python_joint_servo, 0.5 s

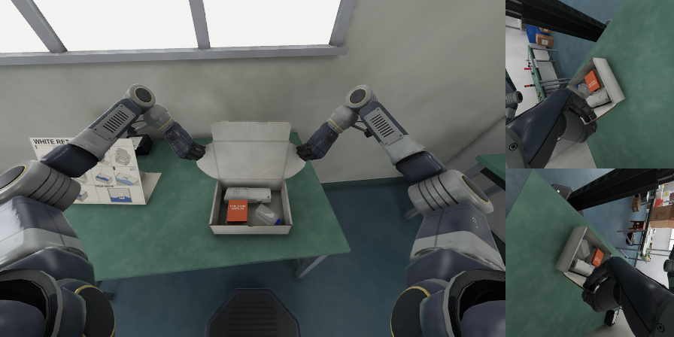R joints 38 79 -67 57 103 -98 -149, 586 -201 1013, 50 37 -78, -84 42 -34, 3, tips 15 37 123, 21 54 125, 4 57 125, -13 56 121, -27 53 109. L joints 40 85 -77 56 112 -94 -153, 587 214 1014, 50 -38 -78, 84 42 34, 3, tips 15 -38 123, 21 -55 125, 4 -58 125, -12 -57 120, -28 -53 109. Torso joints 593. Base. Head 0 48. Camera 113 0 1452, 67 0 -75, 0 -100 0
right.servo_j([0.662, 1.382, -1.172, 0.998, 1.789, -1.715, -2.601])
right.gripper.move(0.003)
right.move_thumb(0.015, 0.037, 0.123)
right.move_index(0.021, 0.054, 0.125)
right.move_middle(0.004, 0.057, 0.125)
right.move_ring(-0.013, 0.056, 0.121)
right.move_little(-0.027, 0.053, 0.109)
left.servo_j([0.704, 1.476, -1.346, 0.974, 1.963, -1.647, -2.665])
left.gripper.move(0.003)
left.move_thumb(0.015, -0.038, 0.123)
left.move_index(0.021, -0.055, 0.125)
left.move_middle(0.004, -0.058, 0.125)
left.move_ring(-0.012, -0.057, 0.120)
left.move_little(-0.028, -0.053, 0.109)
torso.move(0.593)
base.move(0.000, 0.000, 0.000)
head.move(0.001, 0.839)

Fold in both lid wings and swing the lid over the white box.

right.servo_j([0.771, 1.318, -1.172, 1.256, 1.766, -1.612, -2.133])
right.gripper.move(0.000)
right.move_thumb(0.017, 0.052, 0.118)
right.move_index(0.020, 0.041, 0.120)
right.move_middle(0.004, 0.050, 0.122)
right.move_ring(-0.013, 0.055, 0.120)
left.servo_j([0.833, 1.461, -1.377, 1.238, 1.974, -1.493, -2.206])
left.gripper.move(0.000)
left.move_thumb(0.017, -0.055, 0.117)
left.move_index(0.020, -0.042, 0.120)
left.move_middle(0.005, -0.050, 0.122)
left.move_ring(-0.012, -0.058, 0.121)
